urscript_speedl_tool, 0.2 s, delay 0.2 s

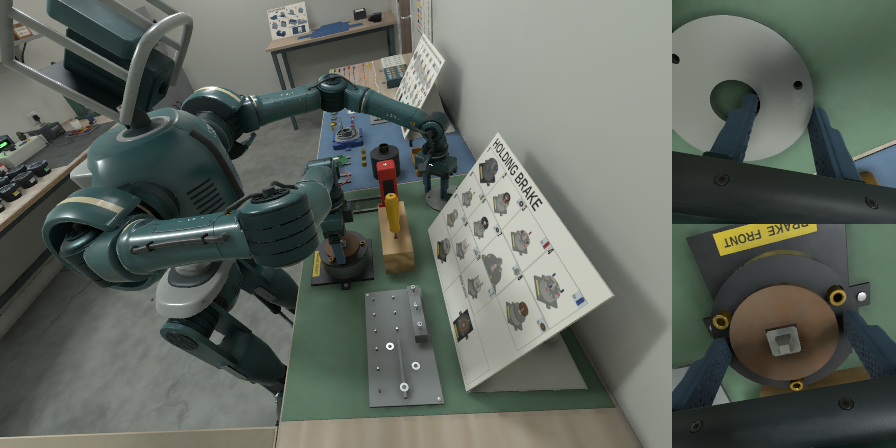R -103 567 590, 0 100 0, 3 0 100, 97. L 179 623 814, 0 100 0, -69 0 73, 45. Base. Camera 637, -13 64 76, 98 20 0

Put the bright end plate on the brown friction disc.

speedl(in_tool([-0.028, -0.074, -0.087, 0.00, 0.00, 0.00]), a=5) # right
rq_move(123) # right
speedl(in_tool([0.019, 0.022, -0.187, 0.00, 0.02, 0.05]), a=5) # left
rq_move(174) # left
set_base([0.000, 0.000, 0.00])
